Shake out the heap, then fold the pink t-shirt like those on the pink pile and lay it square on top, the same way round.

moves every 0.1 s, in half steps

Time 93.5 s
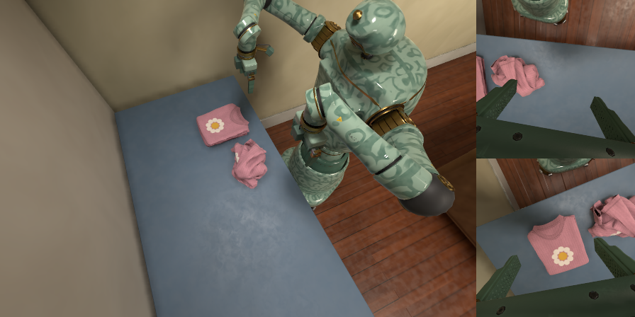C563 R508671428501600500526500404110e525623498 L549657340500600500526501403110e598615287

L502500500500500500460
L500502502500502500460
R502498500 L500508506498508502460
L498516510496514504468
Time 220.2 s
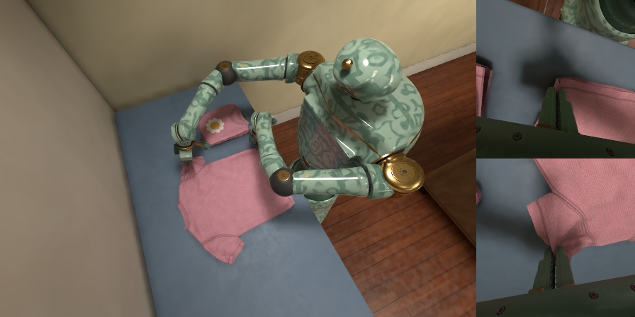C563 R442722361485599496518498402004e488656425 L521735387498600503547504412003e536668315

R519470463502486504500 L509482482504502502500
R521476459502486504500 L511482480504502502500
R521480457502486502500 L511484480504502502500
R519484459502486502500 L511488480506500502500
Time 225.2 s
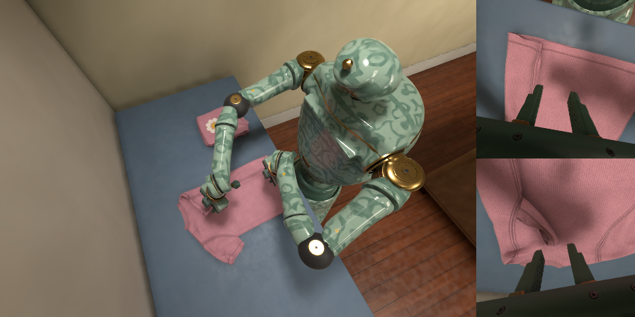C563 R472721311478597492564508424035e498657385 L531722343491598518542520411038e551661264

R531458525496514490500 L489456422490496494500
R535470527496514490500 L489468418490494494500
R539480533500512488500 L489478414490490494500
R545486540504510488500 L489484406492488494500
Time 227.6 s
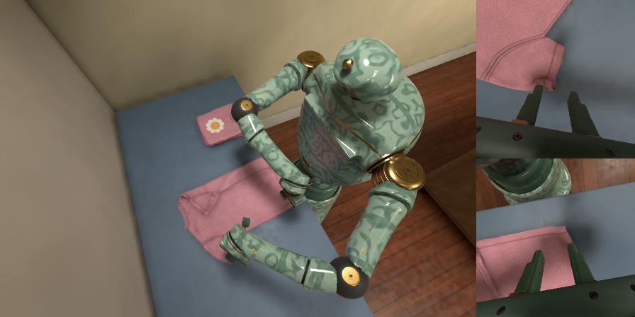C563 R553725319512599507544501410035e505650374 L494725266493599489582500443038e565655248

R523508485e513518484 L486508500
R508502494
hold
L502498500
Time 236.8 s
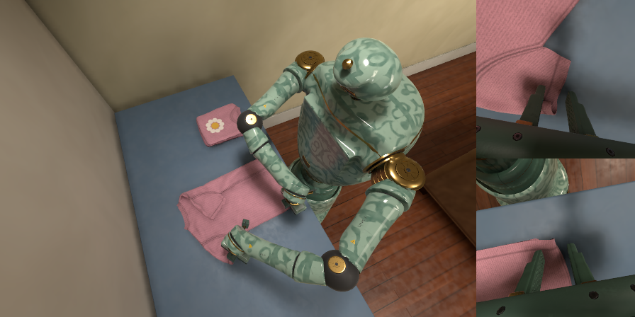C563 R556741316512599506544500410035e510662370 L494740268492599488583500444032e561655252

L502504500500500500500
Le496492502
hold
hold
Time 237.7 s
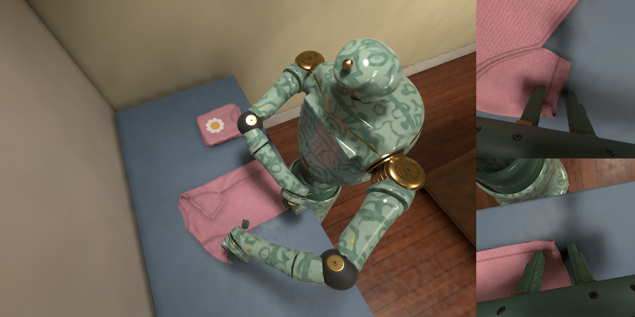C563 R556742316512599506544500410035e510663370 L494741268492599488583500444032e560654253

hold
R500504500
hold
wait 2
R500502502500500500492 L500504500498500498493
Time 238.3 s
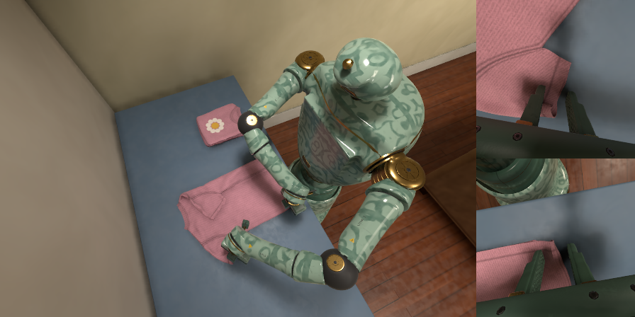C563 R556742316512599506544500410035e510663369 L494741268492599489583500444032e560655253

R500502504 L498504502
R498502506500500498486 L498506502500500498494
R498502506 L496504502500500500500
R498502508500500500493 L496504504500500500494
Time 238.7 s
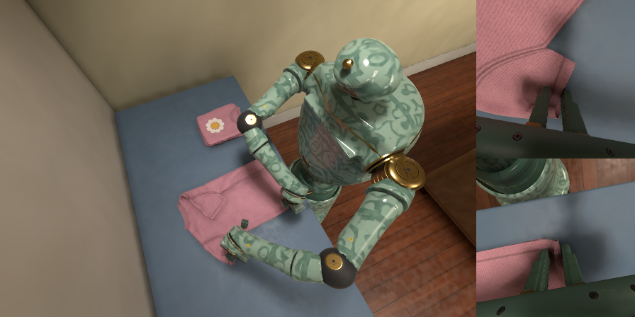C563 R556742317512599506544500410012e509663370 L493741268492599488583500444012e559655253

R496504508 L496506504
R496504508498500500494 L496504504500500500494
R496502508500500500494 L496504504500500500494
L496506504
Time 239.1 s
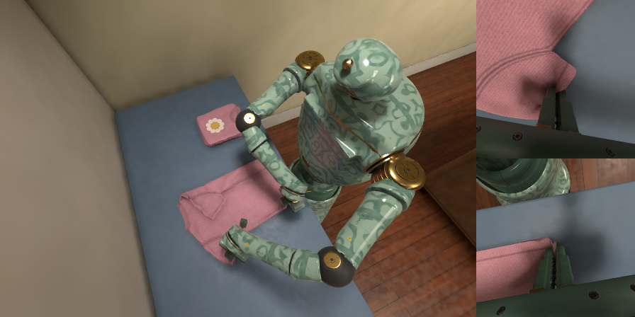C563 R555742319512599506544500410004e508663371 L492741269492599488583500444004e558655254

R500504504
R500504502 L500504502
hold
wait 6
R498498502 L500496502
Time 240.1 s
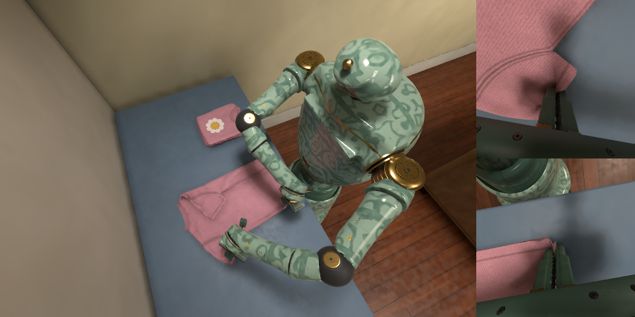C563 R555742319512599506544500410004e508663371 L492741269492599488583500444004e558655254

R498494502500500498500 L498486504500502500500
R498488504 L496472506498504500500
R500482506498500498500 L496462510498506500500
R500478508498500498495 L496456514498506500500
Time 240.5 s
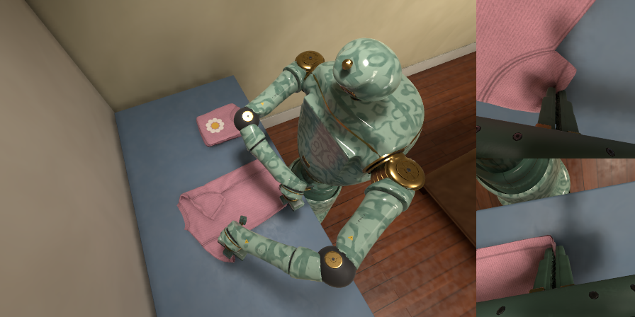C563 R554739320513599505544499410003e507662372 L491735271492599488581500441004e558652254

R498476508 L493456518500508500500
R496478510500500498500 L489456522498510500500
R496480512498500498500 L487460526498514500500
R493482516498500496500 L485462532498516500500
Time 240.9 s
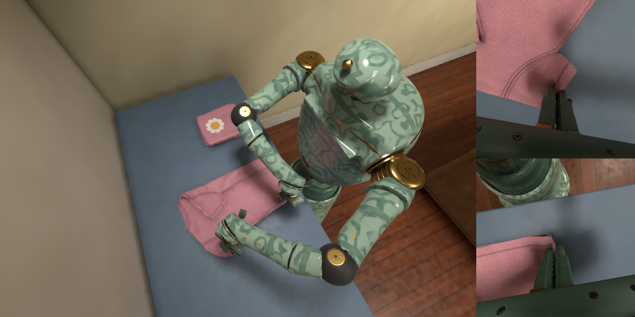C563 R553735322515599504544497410002e504659375 L489727275490599487576499435004e557648255

R491482518 L483464535498518500500
R491484520498500496500 L483468539496518502500
R491484520 L483472539496518502500
R491486520498500496500 L481476541496520502500
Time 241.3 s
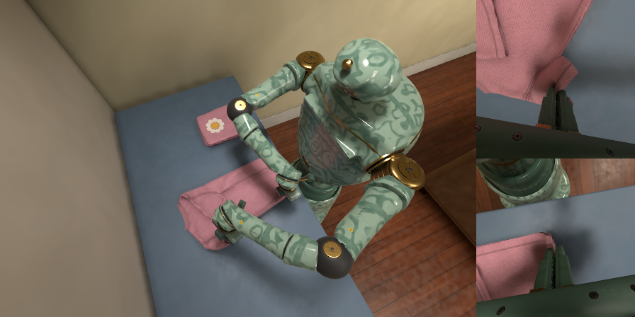C563 R551731326517598503544495410002e501657380 L485720283488598486566498425004e554644259

R491488520496500496500 L479480541498522502500
R491490522 L479482543498524502500
R491492524496500498500 L478484545496524502500
R491494524496500496500 L478486545496522502500
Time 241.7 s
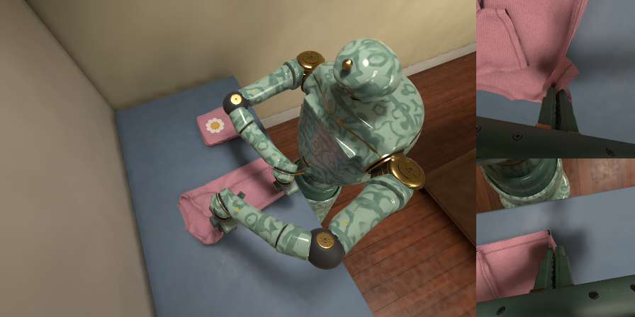C563 R549730330519598500544491410002e497656386 L480717292484598486553497415004e550644264

R489494524496502496500 L478490545496522502500
R489496524496502498500 L478494547498524502500
R491498522496500498500 L478498545498524502500
R491502522494500498500 L478502547496524504500
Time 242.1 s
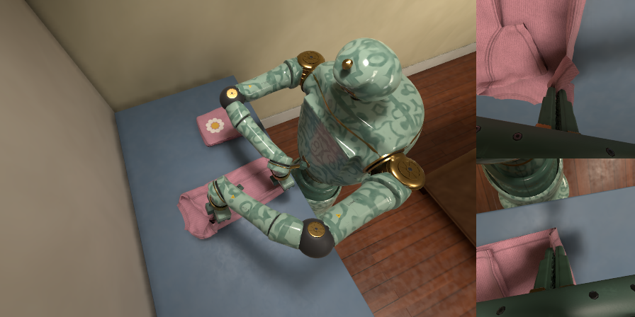C563 R547729335522598497543488410002e494656392 L476716302481597487538495408003e546644270

R489502524494500498500 L478506547496524504500e481504533
R489502524494500498500 L478506547496524504500
R491502524494500498500 L478508545496524502500
R491504522494500498500 L479512543498522502500
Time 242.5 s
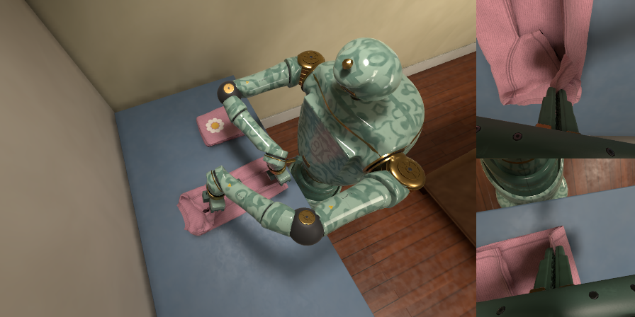C563 R545730340523597492542483411002e492657400 L471718311477597488522493403003e542646277

R491506522494500500500 L479516543498520502500
R491510522494502500500 L481520543496520504500
R491512520494502500500 L483526541496520504500
R491514518494500500500 L483530537498520504500
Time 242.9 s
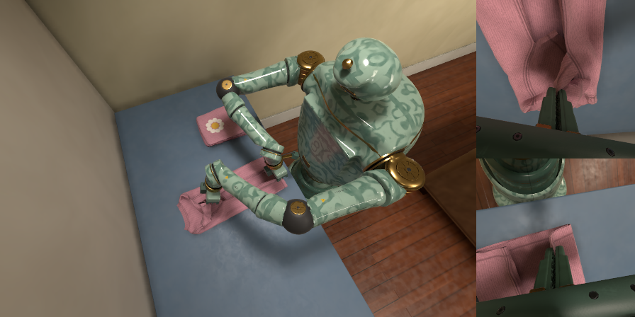C563 R543732344523597488542479411002e490660407 L467723320474596489508491401003e539651284

R493516516496500500500 L485534532498518502500
R496518512496500500500 L489538526498514502500
R496518510 L491542522500510502500
R496518508498500500500e501524518 L493542516500508502500
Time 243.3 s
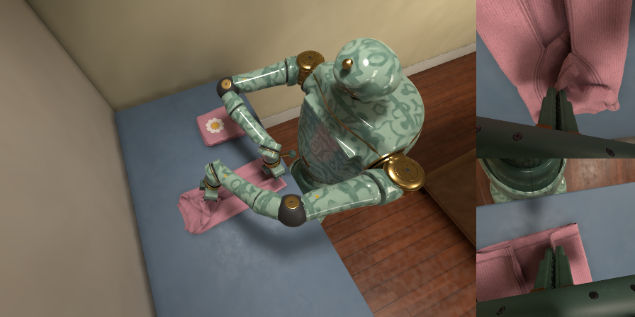C563 R541736346523596486542477412002e490663412 L464731325472596491498490400003e537657290

R498518508498500500500e501524516 L496538512498506502500
R500516504e502516510 L498532508498506502500
R500512502 L498522506
L500512502
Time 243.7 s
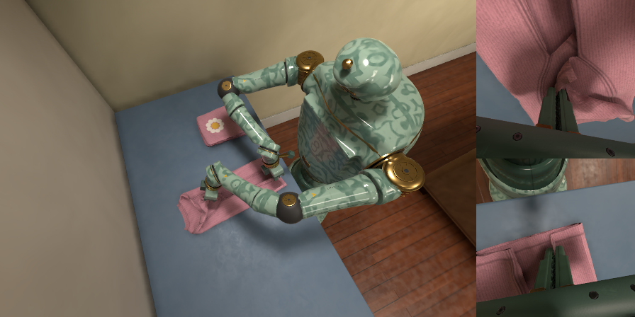C563 R541739347524596485542476412002e490667414 L464737327471595491495489401003e537662293

R500502502498502500500
hold
R502500500
hold
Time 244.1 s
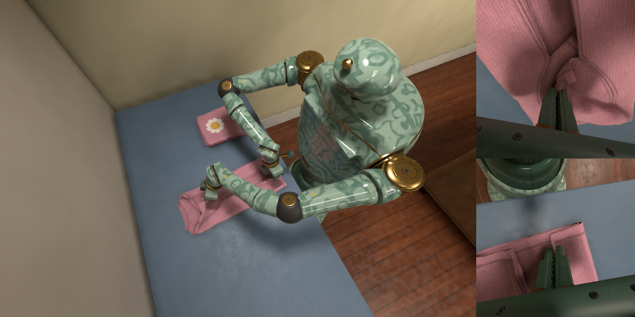C563 R541739347523596484541475412002e490667415 L463738327471595491495489401003e537663293

hold
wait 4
R502494498 L502498500496500500500
R502490496 L500496500492500502500
R502488494 L500494502488500504500
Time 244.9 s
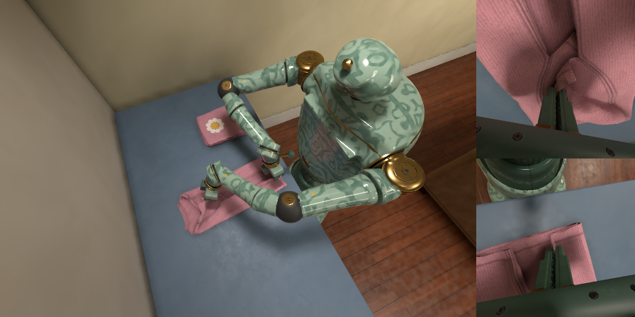C563 R541738347523596484541476412002e490666414 L463738327470595489495487401003e537662294

R502488492 L500492502484498503500
R502488490 L500490502480498503500
R502488490 L500490500478496503500
R504492488 L502494502478496503500
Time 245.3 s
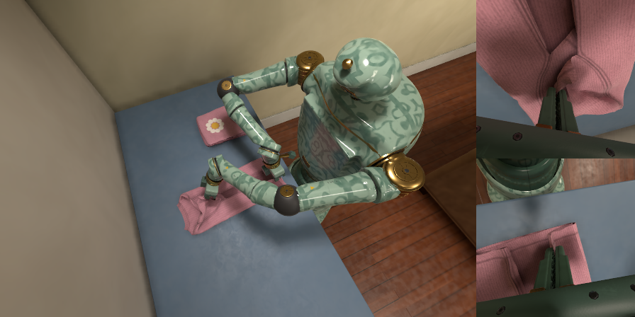C563 R541736345523596484541476412002e490665412 L463736327468592476497474404003e536661299

R504496488 L502496502478498503500
R504502488 L500496502478498503500
R502506490 L500498502478496503500
R504510490 L500498504478496503500
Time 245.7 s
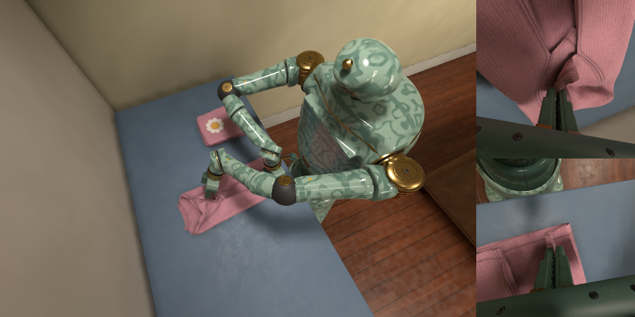C563 R542736342523596484541476412002e490665410 L463736327467586461500459409003e535662307

R504510492 L502498504480498503500
R502510494 L502498502484498503500
R502508496 L502500500490500502500
L500500502494500502500
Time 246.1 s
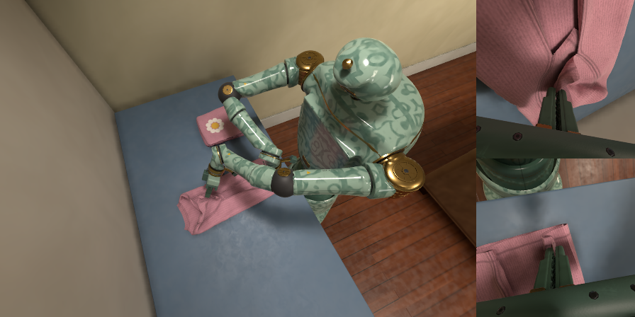C563 R543738341523596484541476412002e491667408 L463736327466581451502449414003e535664313

hold
hold
hold
R502494498
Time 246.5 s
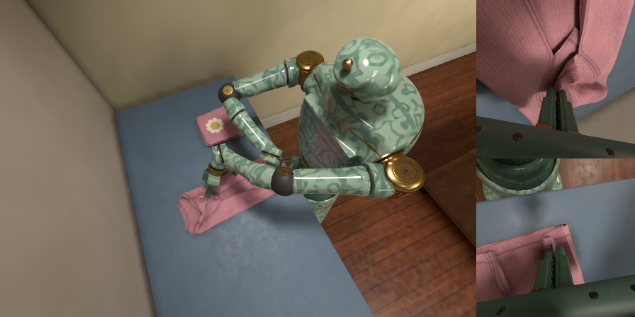C563 R543738341523596484541476412002e491667408 L463736328466580450503448415003e535664314

R502486494
R506480490
R508478486
R511480482
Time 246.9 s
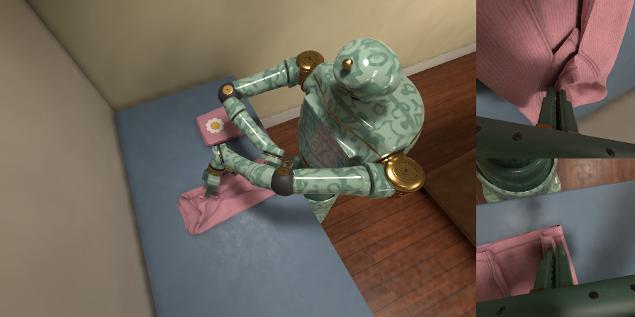C563 R544734339523596484541476412002e491665406 L463736328466580450503448415003e535664314

R511482480
R513490474
R515498468
R517502467
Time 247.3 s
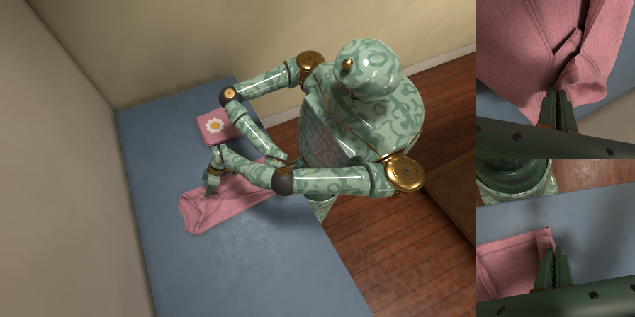C563 R546733333523596485541476412002e492663400 L463736328466580450503448415003e535664314

R515500470
R511498482
R502496498 L502498500
R493494516
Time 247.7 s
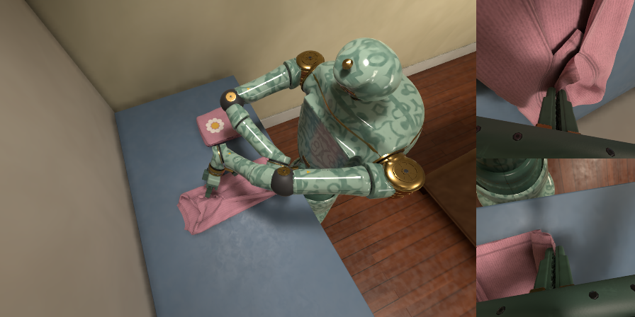C563 R548733330523596484541476412002e494664396 L463736328466580450503448415003e535664314

R489492530
R487498532
R489504530
R491514526
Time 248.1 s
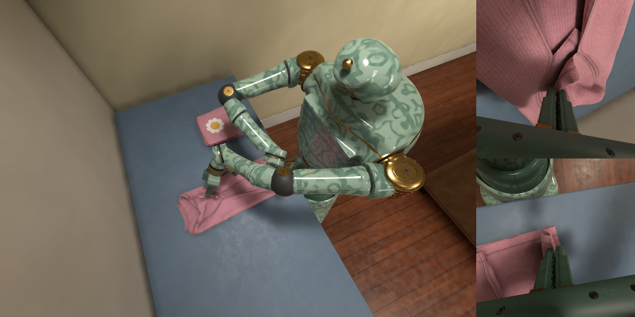C563 R545733337523596484541475412002e492663402 L463736328466580450503448415003e535664314

R491518526
R491520522
R491518518
R494514512
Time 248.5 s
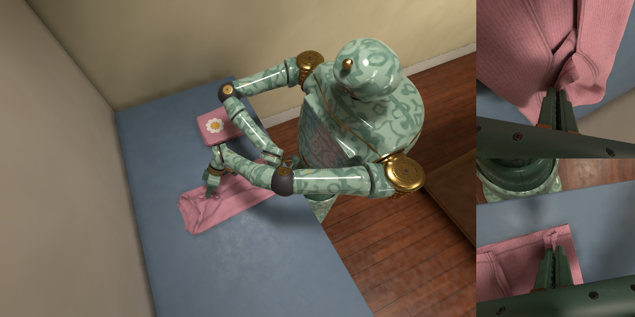C563 R543737341523596484541475412002e491665407 L463736328466580450503448415003e535664314

R496510510
R500506506
hold
hold
hold
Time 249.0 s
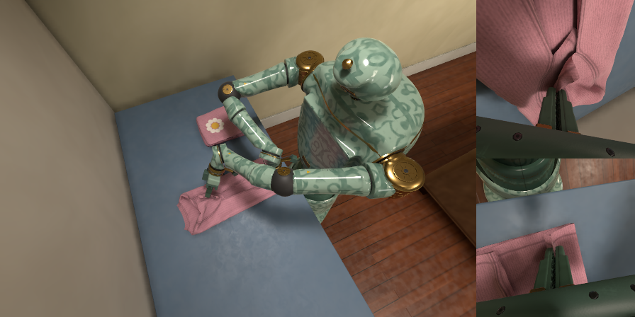C563 R543738342523596484541476412002e491666409 L463736328466580450503448415003e535664314

R500498500500500500523 L500500500500500500522e502510496
L500502500e502514496
Le502510498
hold
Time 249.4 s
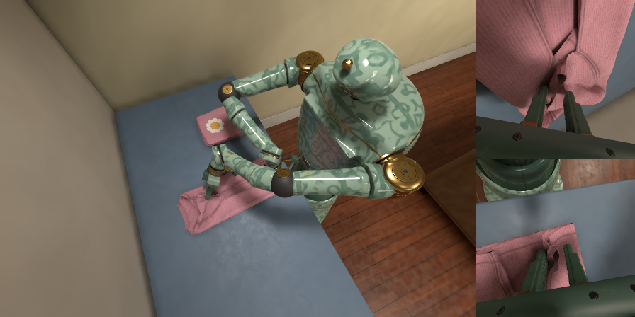C563 R543738342524596484541476412025e491666409 L463736328466580450502448415025e536666314

R502500500
hold
R498500504 L502500506504500498500
R494500514 L503500518512502498500
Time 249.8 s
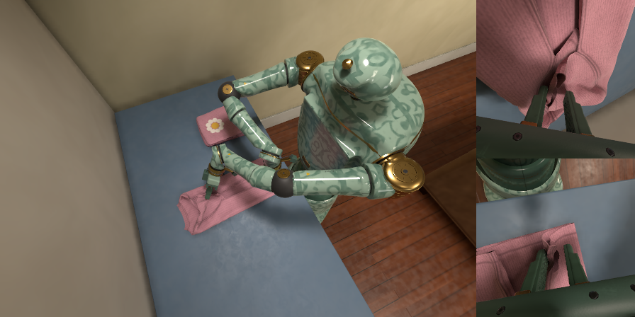C563 R542738342524596484541476412025e491666409 L463736328467581452502450414025e536666314

R489498524 L505500528518502499500e501502484
R487498526 L505500534520502499500e501504484
R487498526 L507502536520502497500e500500488
R487498524 L505500534520504499500
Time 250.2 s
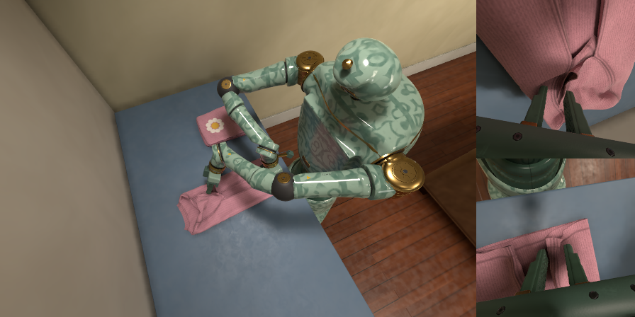C563 R540738347524596484541475412025e490666415 L464737335467587464500462407025e536666311

R485492524 L505492532520504499500
R483484521 L505482528520502499500
R481472519 L507470522516502499500
R479458517 L510454510
